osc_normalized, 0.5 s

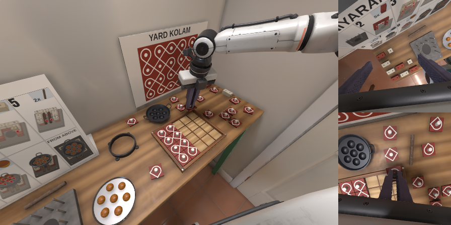R 538 -231 73, 15 0 -99, 2 -100 0, 10. L 276 430 238, 0 0 -100, 0 -100 0, 128. Base. Head -16 45. Camera 148 -23 450, 68 -19 -71, -27 -96 0

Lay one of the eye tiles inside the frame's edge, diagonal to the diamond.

[-0.284, 0.388, -0.114, 0.000, 0.000, 0.000, 0.99, 0.000, 0.000, 0.000, 0.000, 0.000, 0.000, -1.00, 0.000, 0.000, 0.000, 0.000, 0.000]
